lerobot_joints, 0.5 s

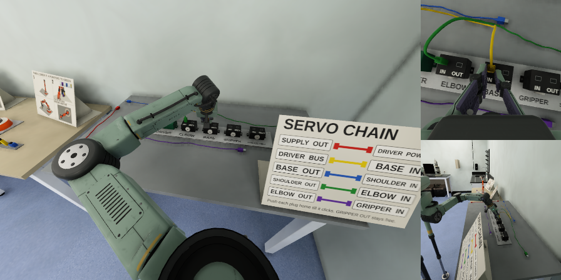R joints -66 95 77 112 -75 -81 -53, 795 94 83, 51 6 -86, 12 -99 0, 15. Torso joints 618. Base. Camera 237 10 501, 71 9 -70, 12 -99 0
{"j1.pos": -66.0, "j2.pos": 95.1, "j3.pos": 77.3, "j4.pos": 111.5, "j5.pos": -74.6, "j6.pos": -81.1, "j7.pos": -53.5, "grip.pos": 12, "t1.pos": 617.9, "forward.pos": 0.0, "left.pos": 0.0, "turn_left.pos": 0.0}

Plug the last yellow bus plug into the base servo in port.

{"j1.pos": -67.0, "j2.pos": 94.0, "j3.pos": 77.1, "j4.pos": 111.3, "j5.pos": -75.7, "j6.pos": -79.7, "j7.pos": -48.3, "grip.pos": 6, "t1.pos": 617.7, "forward.pos": 0.0, "left.pos": 0.0, "turn_left.pos": 0.0}
